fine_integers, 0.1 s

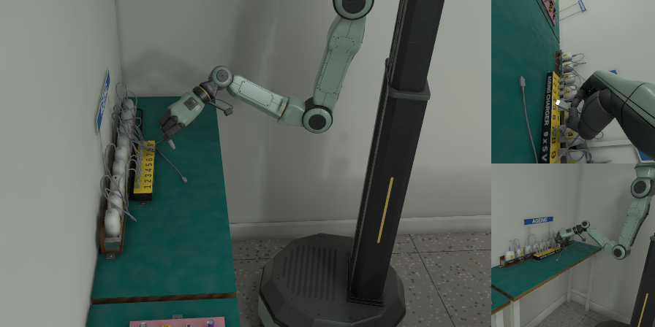R 613 170 115, 61 10 -79, 18 95 26, 0, tips 22 47 129, 25 64 131, 8 54 76, -13 52 68. Base. Camera 146 1732 1114, 11 -82 -56, -99 -15 4
61260,16978,11522,3371,24695,2550,0,2220,4653,12858,2493,6361,13094,837,5402,7588,-1336,5168,6789,0,0,0

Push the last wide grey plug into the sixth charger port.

62906,18408,12762,1708,22681,2565,36,2334,5484,12445,2662,5506,12592,835,5403,7576,-1333,5123,6826,11,0,0
